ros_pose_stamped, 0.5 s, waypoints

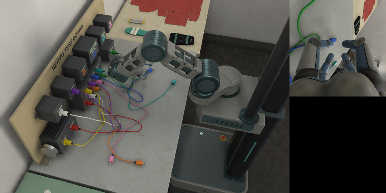R 479 -71 900, -31 -72 -62, -82 -12 55, 43, tips 0 -31 157, 31 0 158, 0 31 158, -31 0 157. Base. Camera 223 992 1932, 15 -63 -76, -97 -24 1
pose: {position: {x: 0.4788, y: -0.0711, z: 0.9003}, orientation: {x: 0.745, y: -0.504, z: 0.085, w: 0.428}}
gripper: {position: 0.0434}
thumb: {thumb_x: 0.0000, thumb_y: -0.0314, thumb_z: 0.1574}
index: {index_x: 0.0311, index_y: 0.0000, index_z: 0.1576}
middle: {middle_x: 0.0000, middle_y: 0.0310, middle_z: 0.1576}
ring: {ring_x: -0.0314, ring_y: 0.0000, ring_z: 0.1574}
base: {forward: 0.0000, left: 0.0000, turn_left: 0.000}

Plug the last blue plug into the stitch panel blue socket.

pose: {position: {x: 0.4690, y: -0.0600, z: 0.8929}, orientation: {x: 0.687, y: -0.542, z: 0.056, w: 0.480}}
gripper: {position: 0.0435}
thumb: {thumb_x: 0.0000, thumb_y: -0.0319, thumb_z: 0.1580}
middle: {middle_x: 0.0000, middle_y: 0.0312, middle_z: 0.1577}
ring: {ring_x: -0.0314, ring_y: 0.0000, ring_z: 0.1578}
